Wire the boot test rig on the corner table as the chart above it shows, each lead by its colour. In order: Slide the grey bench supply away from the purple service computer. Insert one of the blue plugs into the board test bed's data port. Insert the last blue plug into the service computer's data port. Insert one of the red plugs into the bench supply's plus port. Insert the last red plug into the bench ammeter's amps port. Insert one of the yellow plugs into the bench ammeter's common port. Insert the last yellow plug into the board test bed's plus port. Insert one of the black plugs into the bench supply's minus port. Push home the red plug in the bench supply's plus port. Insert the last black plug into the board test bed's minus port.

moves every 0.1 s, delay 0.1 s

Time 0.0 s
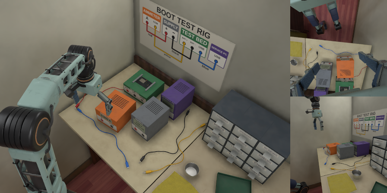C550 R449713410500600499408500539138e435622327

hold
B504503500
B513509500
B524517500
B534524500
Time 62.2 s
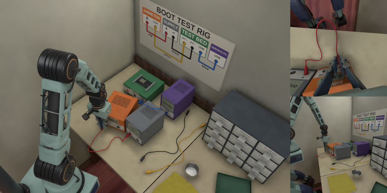C550 R450778431500600499409500542010e438633388

R504499509
R504499511
R504500509503500498500
R503501508506500497500
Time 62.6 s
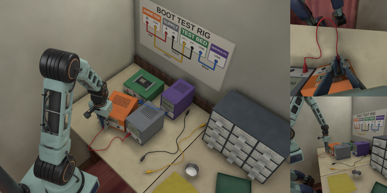C550 R451778433499600499409500542010e439633389

R503499508501500500500
R504498509495500503500
R503498508498503501500
R501500505503504499500
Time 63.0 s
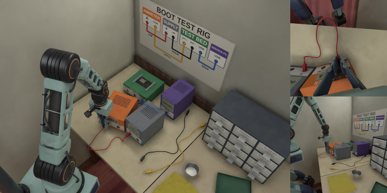C550 R452778434498600496410500543011e440634390

R502500504505499498500
R503500504504493498500
R502499504501496499500
R501499505500502500500
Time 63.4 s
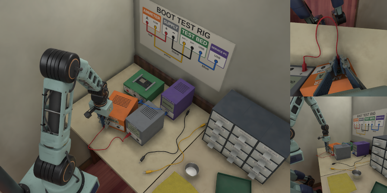C550 R452778434500600500408500540010e439634389

R501499505500503500500
hold
hold
R501499503
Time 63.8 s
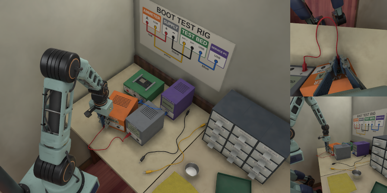C550 R451778434500600499409500542010e439634390

R500499502
R500499500
R499499499
hold
R499499499
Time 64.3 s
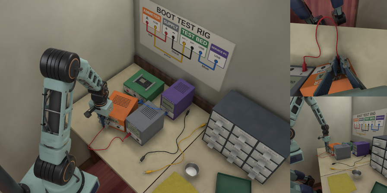C550 R451778434500600499410500543010e439634389

hold
hold
R500499500
R500499501500500500517
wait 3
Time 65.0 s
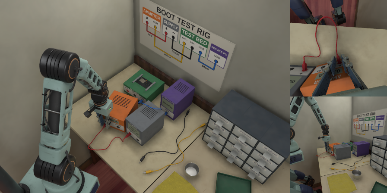C550 R451778435500600499410500543028e439634389

hold
hold
R500490496
R502478492
R510468488500501500500
